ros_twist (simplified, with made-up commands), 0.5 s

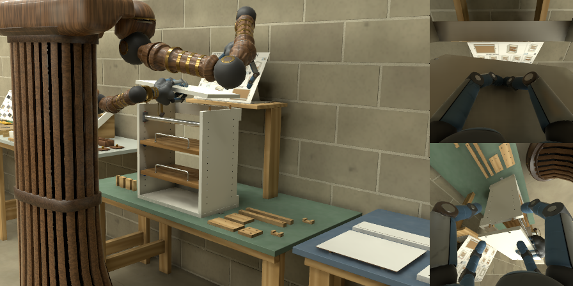R 482 -435 648, 26 35 -90, -25 92 29, 120, tips 0 -70 179, 70 0 179, 0 70 179, -69 0 179. L 594 -56 584, 99 -12 5, 13 70 -70, 19, tips 0 17 175, 14 6 174, -4 -22 180, -19 -8 176. Base. Camera -1279 -1633 726, 79 58 -16, 59 -80 2

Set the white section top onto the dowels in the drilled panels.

right_twist: {linear: {x: 0.000, y: 0.000, z: 0.000}, angular: {x: 0.00, y: 0.00, z: 0.00}}
right_gripper: {position: 0.120}
right_thumb: {thumb_x: 0.000, thumb_y: 0.000, thumb_z: 0.000}
right_index: {index_x: 0.000, index_y: 0.000, index_z: 0.000}
right_middle: {middle_x: 0.000, middle_y: 0.000, middle_z: 0.000}
right_ring: {ring_x: 0.000, ring_y: 0.000, ring_z: 0.000}
left_twist: {linear: {x: 0.002, y: 0.002, z: -0.028}, angular: {x: -0.06, y: 0.00, z: -0.05}}
left_gripper: {position: 0.004}
left_thumb: {thumb_x: 0.000, thumb_y: 0.000, thumb_z: 0.000}
left_index: {index_x: 0.000, index_y: 0.000, index_z: 0.000}
left_middle: {middle_x: 0.000, middle_y: 0.000, middle_z: 0.000}
left_ring: {ring_x: 0.000, ring_y: 0.000, ring_z: 0.000}
cmd_vel: {linear: {x: 0.000, y: 0.000}, angular: {z: 0.000}}
